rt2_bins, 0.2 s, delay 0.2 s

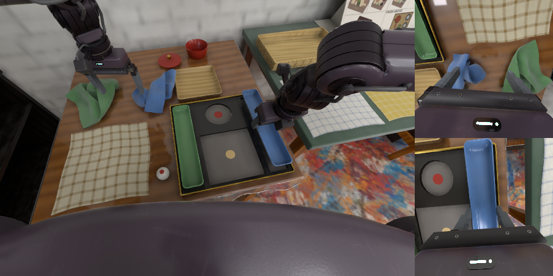R 414 -178 753, 30 6 -95, 20 -98 0, 57. L 506 266 802, 0 0 -100, 0 100 0, 110. Base. Head 0 60. Camera 121 0 1169, 50 0 -87, 0 -100 0

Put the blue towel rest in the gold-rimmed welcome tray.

0 129 129 127 128 128 128 137 128 128 128 128 128 128 0 128 128 128 128 128
